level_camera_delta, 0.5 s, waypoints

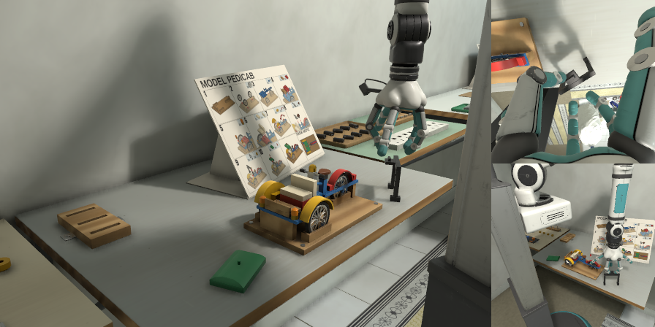R 342 267 935, 0 100 -1, 97 0 -25, 48, tips 0 -32 147, 113 -36 129, 19 26 147, -19 25 146, -112 -37 129. Base. Camera 388, 0 31 95, 100 0 0

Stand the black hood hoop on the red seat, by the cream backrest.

R498534501501500500499t500500500i500500500m500500501r500500500l500500500 B500500500
